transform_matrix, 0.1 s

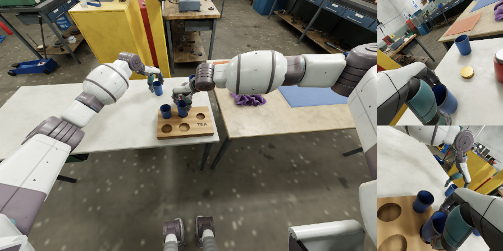R 672 -18 911, 1 0 -100, 73 68 0, 55, tips 22 17 153, 30 95 154, 6 91 154. L 903 148 870, 0 0 -100, -82 57 0, 78, tips 22 -9 153, 30 -107 155, 5 -106 154. Base. Camera 179 -6 1443, 55 -5 -84, -9 -100 0
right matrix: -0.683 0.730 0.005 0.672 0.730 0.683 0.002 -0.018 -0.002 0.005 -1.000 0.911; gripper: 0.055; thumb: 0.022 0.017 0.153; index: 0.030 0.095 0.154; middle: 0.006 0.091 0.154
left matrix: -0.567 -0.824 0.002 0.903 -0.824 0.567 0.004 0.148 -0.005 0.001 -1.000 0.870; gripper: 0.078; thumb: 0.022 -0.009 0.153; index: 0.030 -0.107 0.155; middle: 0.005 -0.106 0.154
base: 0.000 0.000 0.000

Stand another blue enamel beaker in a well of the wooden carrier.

right matrix: -0.683 0.730 0.005 0.672 0.730 0.683 0.002 -0.019 -0.002 0.005 -1.000 0.903; gripper: 0.040; thumb: 0.022 0.030 0.152; index: 0.030 0.087 0.153; middle: 0.006 0.086 0.154
left matrix: -0.567 -0.824 0.002 0.902 -0.824 0.567 0.004 0.148 -0.005 0.001 -1.000 0.870; gripper: 0.070; thumb: 0.022 -0.012 0.153; index: 0.030 -0.102 0.155; middle: 0.005 -0.101 0.154
